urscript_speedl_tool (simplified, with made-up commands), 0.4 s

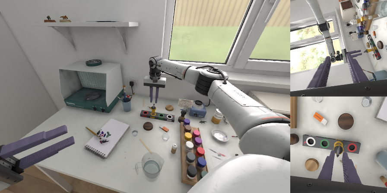R 59 431 589, 0 100 0, -97 0 23, 22. L -228 268 191, 82 0 57, -5 100 7, 45. Base. Head -35 34. Camera 580, 0 56 83, 100 0 0

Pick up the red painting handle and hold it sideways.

right: speedl(in_tool([0.000, 0.000, 0.000, 0.00, 0.00, 0.00]), a=5)
right: rq_move(212)
left: speedl(in_tool([0.000, 0.000, 0.000, 0.00, 0.00, 0.00]), a=5)
left: rq_move(164)
set_base([0.000, 0.000, 0.082])
set_head([0.00, 0.00])
